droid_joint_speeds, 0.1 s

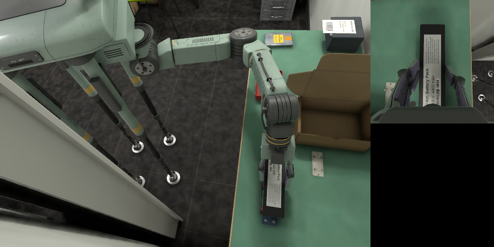R joints 0 87 73 96 -89 -82 15, 579 -480 59, -5 -42 -90, -94 32 -9, 59. Torso joints 588. Base. Camera 405 -679 813, -8 50 -86, 98 -12 -17

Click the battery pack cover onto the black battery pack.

[-0.05, -0.03, 0.00, 0.09, 0.01, 0.00, -0.03, 0.59, -0.006, 0.000, 0.000, 0.00]
